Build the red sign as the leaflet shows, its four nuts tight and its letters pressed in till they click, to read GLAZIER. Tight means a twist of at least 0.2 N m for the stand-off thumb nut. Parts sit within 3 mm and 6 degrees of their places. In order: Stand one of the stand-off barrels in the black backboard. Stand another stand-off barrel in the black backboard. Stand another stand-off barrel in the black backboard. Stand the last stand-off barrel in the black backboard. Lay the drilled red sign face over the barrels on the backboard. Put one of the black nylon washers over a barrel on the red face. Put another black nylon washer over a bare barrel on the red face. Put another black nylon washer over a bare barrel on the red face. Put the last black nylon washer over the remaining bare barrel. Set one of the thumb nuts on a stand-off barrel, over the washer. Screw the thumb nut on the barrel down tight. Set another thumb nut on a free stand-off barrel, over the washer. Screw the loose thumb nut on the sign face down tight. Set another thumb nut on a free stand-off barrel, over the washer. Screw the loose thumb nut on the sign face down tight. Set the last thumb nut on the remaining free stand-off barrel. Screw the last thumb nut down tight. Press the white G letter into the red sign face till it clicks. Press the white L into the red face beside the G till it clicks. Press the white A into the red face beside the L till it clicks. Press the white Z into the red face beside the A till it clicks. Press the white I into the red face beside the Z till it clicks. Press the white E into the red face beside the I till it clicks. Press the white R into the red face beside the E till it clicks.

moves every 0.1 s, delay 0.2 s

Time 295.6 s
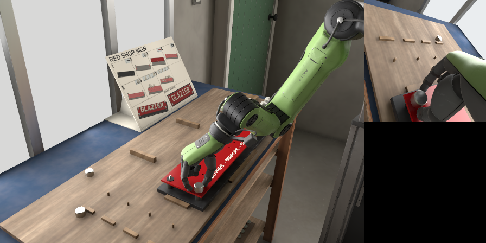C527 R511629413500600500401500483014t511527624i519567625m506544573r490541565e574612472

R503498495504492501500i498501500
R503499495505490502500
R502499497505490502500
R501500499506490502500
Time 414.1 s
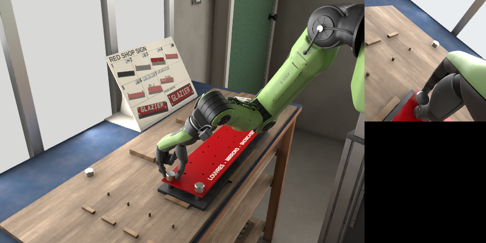C527 R494629424497600491405500531011t515527625i515563626m506544574r490540566e562609474

Rm500500497r500500497
Rt501516495m500500497r500500497
Rm500500497
Rm500500497r500500497
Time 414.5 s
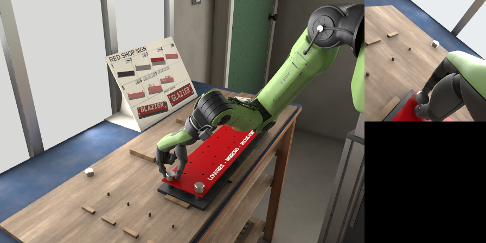C527 R494629424497600491405500531010t515529625i515562626m506544570r490541562e562609474

hold
Rm500500497r500501497
hold
Rm500500497r500501498
hold
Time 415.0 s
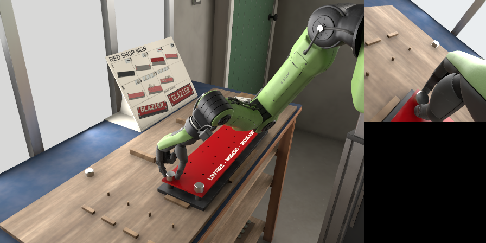C527 R494629424497600491405500531010t515529625i516562625m506544567r490541559e562609474

Rm500501497r500501499
hold
hold
hold
hold
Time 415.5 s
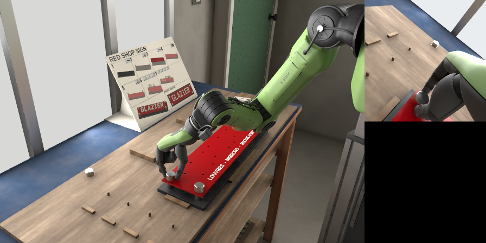C527 R494629424497600491405500531010t515529625i516562625m506545563r490542556e562609474

hold
Rt501511497i502490497m500500501r500500501
Rt500498500i500502500m500500502r500499502
Rt499495500i500505500m500500503
Rt495497500i505504500r500499502
Rt489501500i510500500m500500502r500500502
Rt486506500i513495500m500500502r500500502
Rt488507500i511493500r500500502
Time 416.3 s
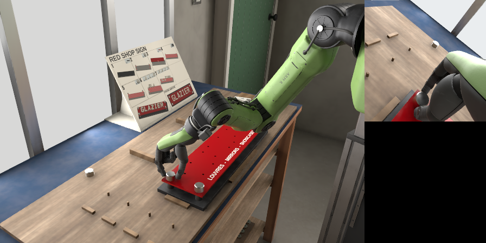C527 R493629424497600491405500531016t512525625i519566626m506545565r490541559e562609474

Rt497509500i504492499m500500502
Rt506512499i496489497r500500501
Rt511514498i492486496r500500501
Rt512508499i493489497
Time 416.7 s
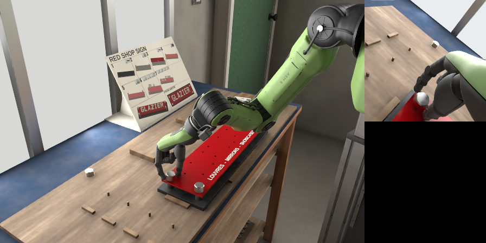C527 R493629424497600491405500531006t499531625i531559625m506545567r490541561e562609474

hold
Rt512508499i494490496
Rt512508498m500500501
Rt514509497i494489495
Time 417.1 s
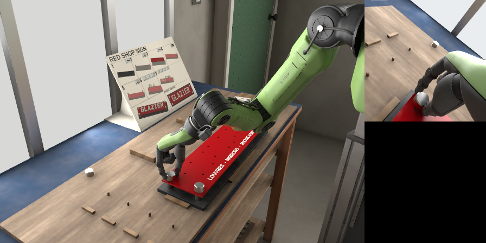C527 R493629424497600491405500530003t503534625i527558626m506545568r490541562e562609474

Ri494489495r500500501
Rt515511497i494489495
Ri495488495
Rt515512497
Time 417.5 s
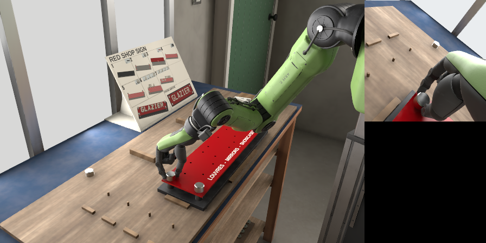C527 R493629424497600491405500530005t504532624i522559626m506545569r490541562e562609474

Rt511497501i496502500
Rt511495501i497505500
Rt509495500i498506500
Rt501497500i502503500
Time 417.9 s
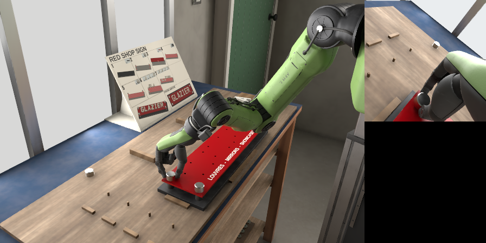C527 R493629424497600491405500530013t513527625i515564626m506545569r490541563e562609474

Rt492499500i508500500
Rt486504500i513496500
Rt485507500i513493500
Rt492509500i507492500
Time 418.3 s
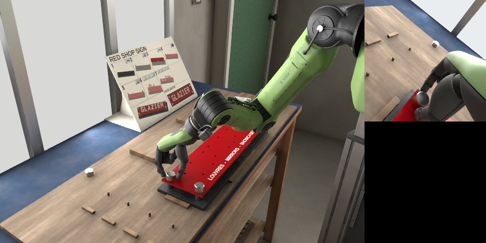C527 R494629424497600491405500531015t508525625i523565626m506545569r490541563e562609474

Rt502511499i499490498
Rt510513498i494487496
Rt511513498i492486495
Rt512507500i494489497
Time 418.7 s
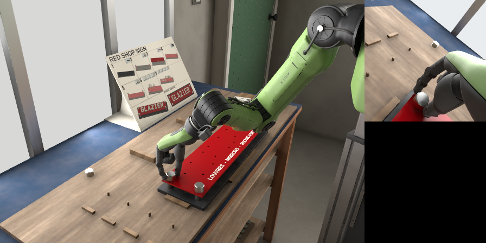C527 R493629424497600491405500531001t502535625i529557625m506545569r490541563e562609474

Rt512507499i494490496
hold
Rt513508498i494489495
Ri494489495
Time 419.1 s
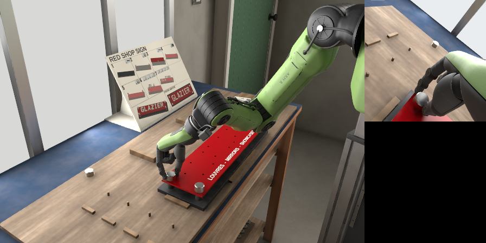C527 R493629424497600491405500530002t503535624i527558626m506545569r490541563e562609474

Rt514509498i494489495
Rt515509497i495489495
Ri496489495
hold
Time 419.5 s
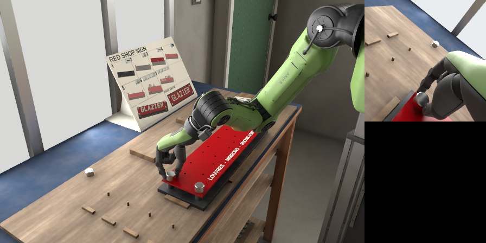C527 R493629424497600491405500530003t503534623i522559625m506545569r490541563e562609474

Rt511506499i498492497
Rt510497501i499501499
Rt509491502i499506500
Rt509491502i499506500
hold
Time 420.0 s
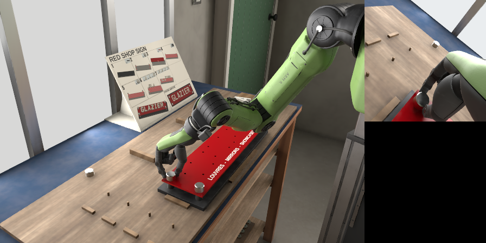C527 R493629424497600492405500530005t503533623i519561625m506545569r490541563e562609474

Rt502498500i498502500
Rt503499500i498500500
Rt499500500i501500500
Rt500501500i499501500m500500502r500500501
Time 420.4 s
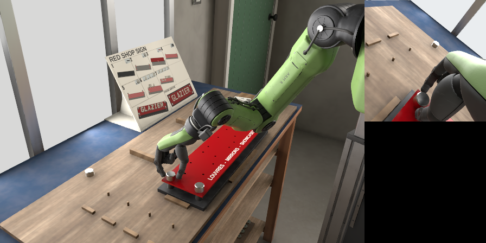C527 R494629424497600491405500530017t512524625i518567625m506545569r490541563e562609474

Rt501501500i498501500m500499504r500499503
Rm500499504r500499503
R500500500502498499500m500499503
R500500499505493499500
R500500498507489498500
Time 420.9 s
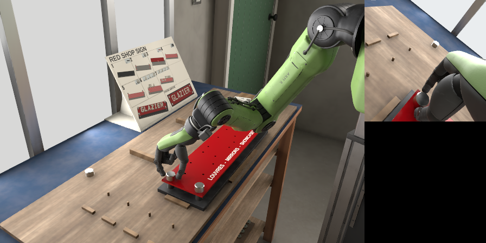C527 R494629424497600491405500531016t514525625i515568625m506544573r490541565e562609474

R500500498508488498500
R500500498508488499500
R500500498507488499500
R501500498506490500500
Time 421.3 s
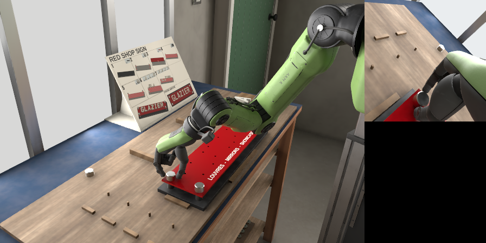C527 R494629424501600503401500515016t515525625i515568625m506544574r490540566e561610472

hold
hold
R500500500500500500500
hold
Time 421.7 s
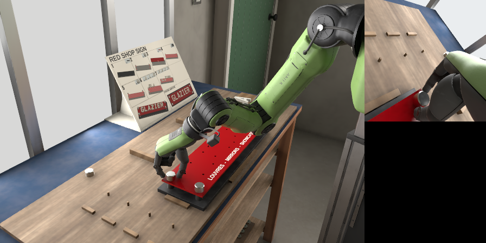C527 R494629424500600509400500503016t515525625i515568625m506544574r490540566e562610471

Rt501506500i500496500
hold
Rt500506500i500496500
Rt500500499i500496500
Rt500504499i500498500
Rt501509498i501494498m500500499r500500499
Rt501514497i501490497m500500497r500500497
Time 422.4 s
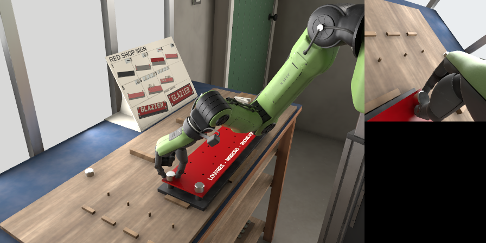C527 R494629424500600509400500503011t515528625i515565626m506544574r490540566e562610471

Rt501515496i501489496
Ri502488497m500500497r500500497
Rm500500497r500500497
Rm500500497
Rm500500497r500500497
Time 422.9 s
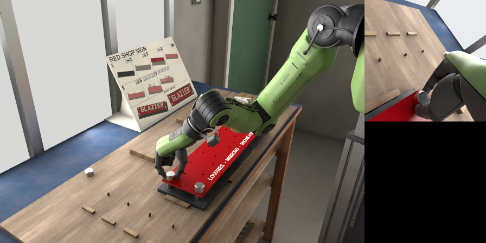C527 R494629424500600509400500503009t515530625i516564625m506544570r490540562e562610472

hold
Rt502514496m500500497r500501497
hold
Rm500500497r500501498
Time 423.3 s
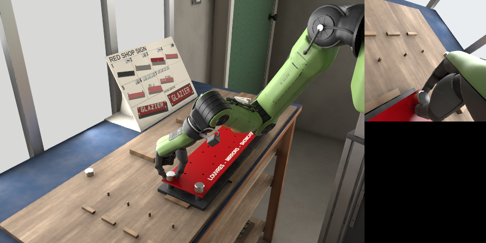C527 R494629424500600509400500503009t515530625i516564625m506544567r490541558e562610472

hold
hold
Rm500501498r500501499
hold
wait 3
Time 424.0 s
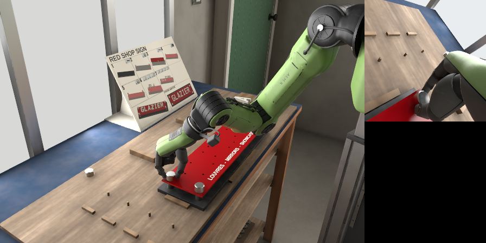C527 R494629424500600509400500503009t515530625i516564625m506545562r490543556e562610472

Rt501508498i501492498m500500501r500500501
Rt500497500i500504500m500500502r500499502
Rt498495500i501505500m500500503r500499503
Rt494497500i506503500
Rt488502500i511498500m500500502r500500502
Rt486506500i513494500m500499502
Rt490508500i509493500r500500501
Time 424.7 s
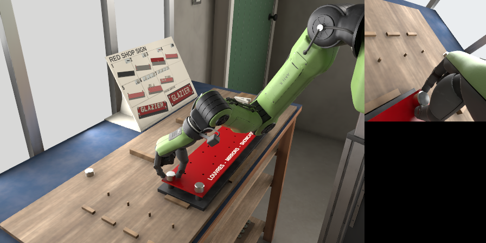C527 R494629424500600509400500503015t511526625i520568625m506545565r490542559e561610471

Rt499509500i502492499m500500502r500500501
Rt507512499i495488497
Rt512514498i493486496r500500501
Rt512508499i494490497
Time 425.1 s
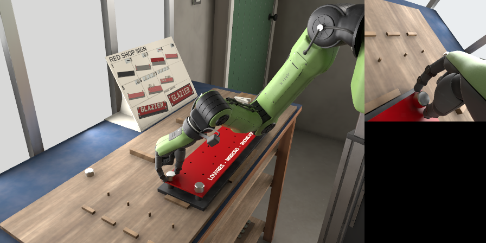C527 R494629424500600509400500503004t500534625i531560625m506544567r490542560e561610471

Rt512508499
Rt512508498i493490496m500500501r500500501
Rt513509498
Rt514510497i493490495
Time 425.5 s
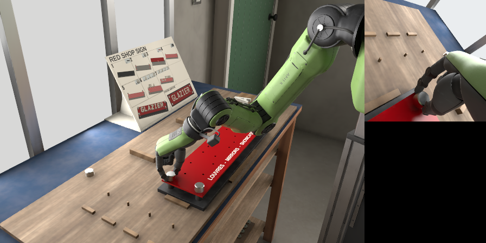C527 R494629424500600509400500503001t503535625i528558626m506545568r490542561e562610471

Rt515511497
R500499502t516511496i494489495
Ri495488496
Rt516512497
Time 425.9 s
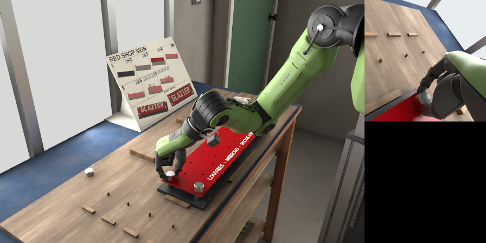C527 R494629423500600509400500503004t503534624i523561625m506545569r490542562e562610471

Rt512497501i495502500
Rt513494501i496505500
Ri498506500
Rt500497500i503503500
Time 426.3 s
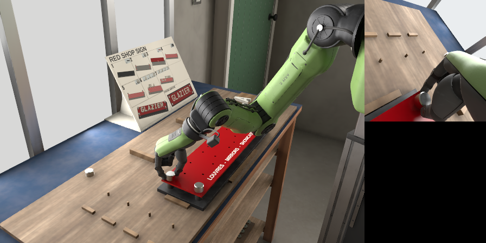C527 R494629424500600509400500503009t510530624i516564626m506545569r490542562e562610472

Rt490500500i509500500
Rt485504500i514495500
Rt486507500i513493500
Rt494509500i506492499
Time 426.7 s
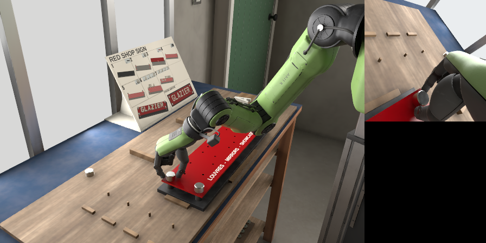C527 R494629424500600509400500503015t510527624i521567626m506545569r490542562e561610472

Rt504511500i498489498
Rt510514499i493486496
Rt512508500
Ri494490496
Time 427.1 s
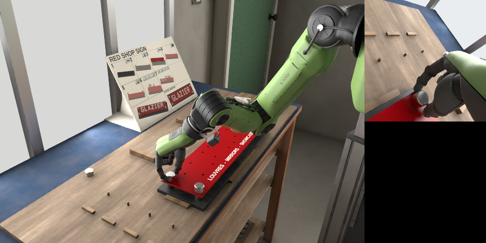C527 R494629424500600509400500503000t502537625i530559625m506545569r490542562e561610471

Rt511507498i493490496
Rt511509498
Rt512509497i493489495
Rt513510497i494489495
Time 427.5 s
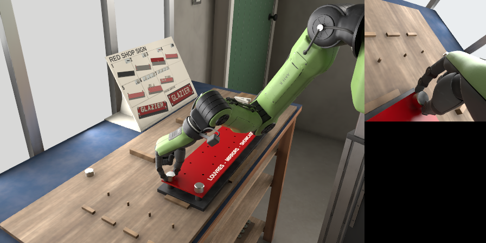C527 R494629424500600509400500503003t504535625i526560626m506545569r490542562e561610471

Rt513511496i494489495
Rt514512496
Ri496488496
Rt511513497
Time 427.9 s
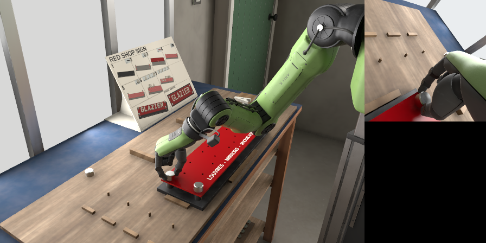C527 R493629423500600509400500503005t505533624i521562625m506545569r490542562e562610471

Rt510507499i497493498
Rt509498500i498502499
Rt509493501i498506500
hold
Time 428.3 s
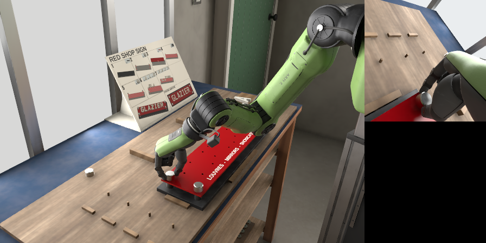C527 R493629423500600509400500502007t505532624i519562626m506545569r490542562e562610471

hold
Rt502498500i499501500
hold
Rt499500500
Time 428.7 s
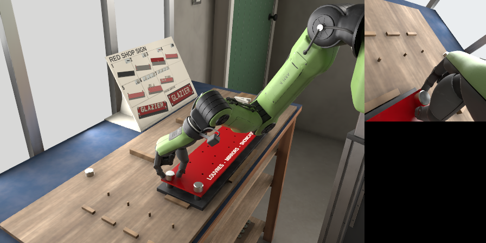C527 R494629424500600509400500503016t514526624i517568625m506545569r490542562e562610472

Rt500501500i499500500m500499504r500499502
R500500500t501500500i498500500m500499505r500499504
Rt501500500r500499504
R499500500498503500500
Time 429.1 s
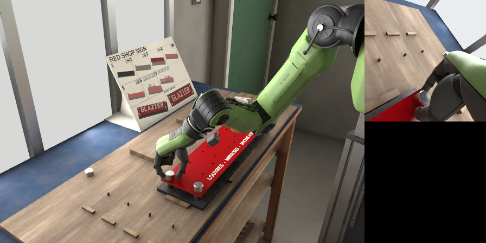C527 R494629424500600509400500503016t514526624i516569625m506544571r490541563e561610472

R498500502496508500500
R498500503494511501500
R499500502493512501500
R501500502493512501500
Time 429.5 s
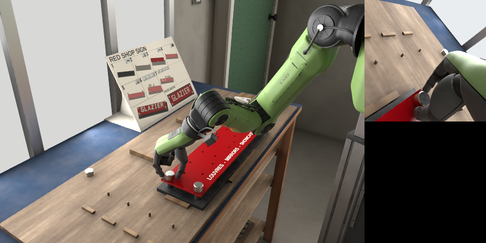C527 R493629424500600504401500513016t515526624i515569625m507544574r490540566e561610472

R501499502493512502500
R501499502492512503500
R501500501491511503500
R501501501493508502500
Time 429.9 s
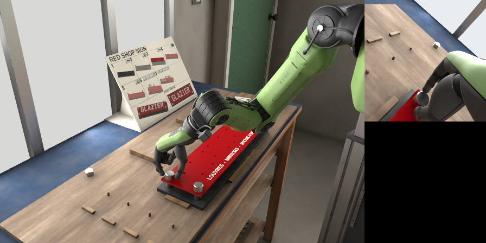C527 R493629425497600492405500532016t515526624i515569625m507544574r490540566e562609474

R500500501497504501500
hold
hold
Rt500501500i500499500
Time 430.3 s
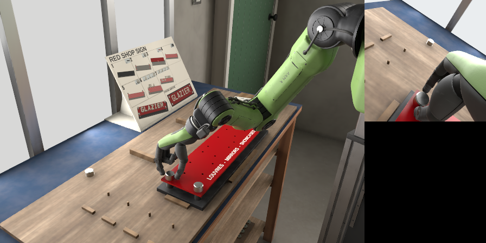C527 R493629425494599486408500539016t515526624i515569625m507544574r490540566e563609476

Rt500505500i500494500
hold
Rt500501500i500494500
Rt500499500i501494500
Rt501505499i501495499
Rt501511497i501492497m500500498r500500498
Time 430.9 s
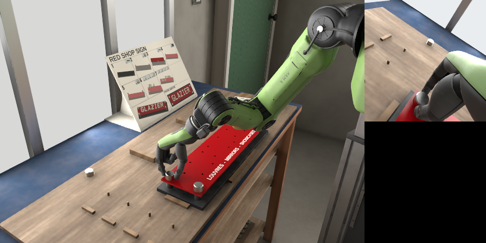C527 R493629425494599486408500539012t515527625i515564626m507544574r490540566e563609476

Rt502516496i502488496m500500497r500500497
Rt501515496i502488496m500500497
Rm500500497r500500497
Ri502487496m500500497r500500497
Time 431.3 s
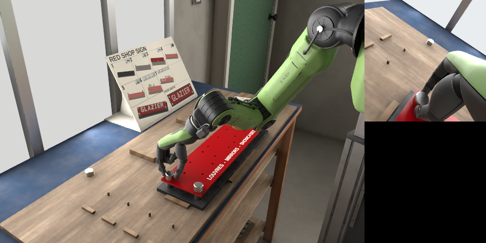C527 R493629425494599486408500539010t515529624i515563625m507544572r490541564e563609476

Rm500500497
Rm500500497r500501497
hold
Rm500500497r500501497
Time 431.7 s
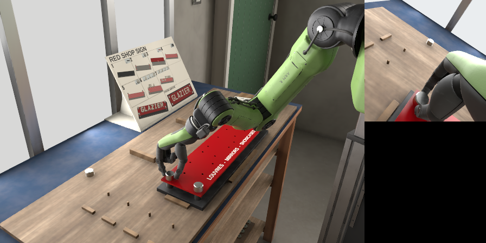C527 R493629425494599486408500539010t515529624i515562625m507544568r490541560e563609476

hold
Rt502514496m500500497r500501498
hold
hold
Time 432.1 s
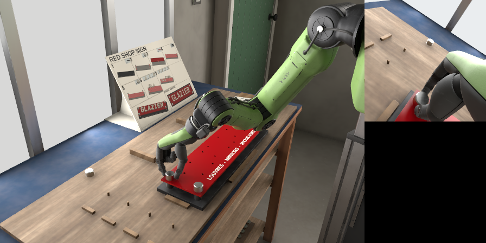C527 R493629425494599486408500539010t515529624i515562625m507544565r490542557e563609476

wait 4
Rt501511497i502489497m500500501r500500501
Rt500499500i500501500m500500502
Rt499495500i500505500m500500503r500499502
Rt496496500i504504500r500499502
Rt490500500i510500500m500500502r500499503
Rt486505500i513495500m500500502
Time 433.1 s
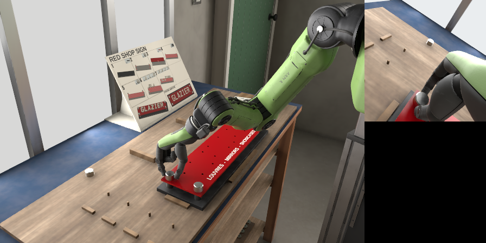C527 R493629425494599486408500539013t515526624i515564626m507544565r490542558e563609476

Rt488508500i512493500r500500502
Rt496509500i505492499m500500502
Rt505511499i497489498r500500501
Rt510513498i492486496
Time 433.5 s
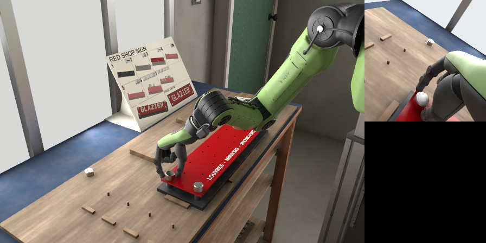C527 R493629425494599486408500539008t500530625i531561626m507544568r490541561e563609476

Rt512508499i493489496m500500501r500500501
Ri494490496
Rt512507499i494490496
Rt512508498i493490495
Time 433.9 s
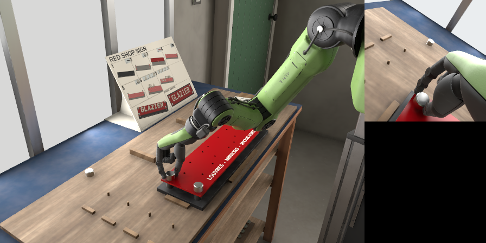C527 R493629425494599486408500539000t502535624i528557626m507544569r490541562e563609476

Rt513508497
Rt514509497i494489495
Rt514510497i495489496
Rt514511497i496490496m500500501
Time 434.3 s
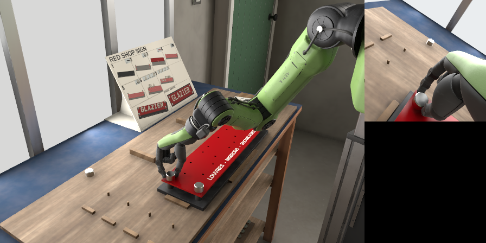C527 R493629425494599486408500538003t505533623i522558625m507544570r490541562e563609476

hold
Rt510496501i497503500
Rt508493501i498507501r500500501
Rt507492501i498509501
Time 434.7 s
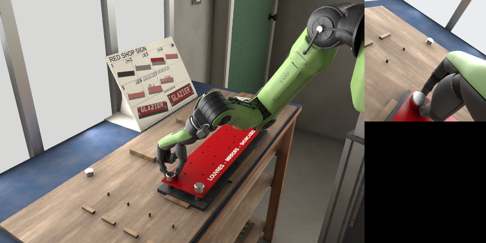C527 R494629426495599486408500539004t510532623i517558624m507544570r490541562e563609476

Rt504495501i501506501
Rt494500500i507502500
Rt487504500i513497500
Rt485507500i513493500
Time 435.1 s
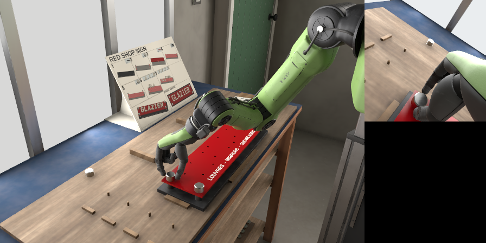C527 R493629425494599486408500538016t513524625i518566626m507544571r490541563e563609476

Rt491508500i508492500
Rt501510499i500490498
Rt509513498i494488496
Rt511513498i493487496
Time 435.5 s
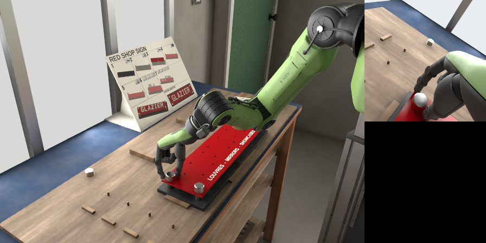C527 R493629425494599486408500539003t500533625i530558625m507544571r490541563e563609476

Rt511507500i494490497
Rt510506499
Rt510507499i494490496
Rt511507498
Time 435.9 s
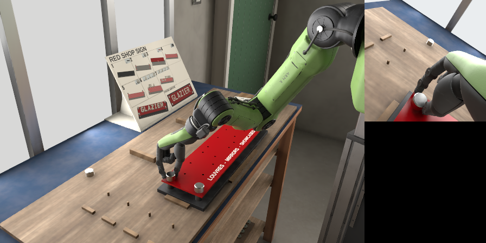C527 R493629425494599486408500539000t504536625i527557626m507544571r490541563e563609476

Ri494490495
Rt512508497
Rt513508497i496490495
Rt513509497i497490496
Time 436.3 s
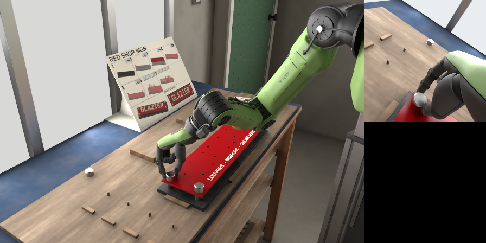C527 R493629425494599486408500538001t505535624i522558625m507544571r490541563e563609476

Ri497490496
Rt507493502i498505501
Rt505490502i500508501
Rt503490501
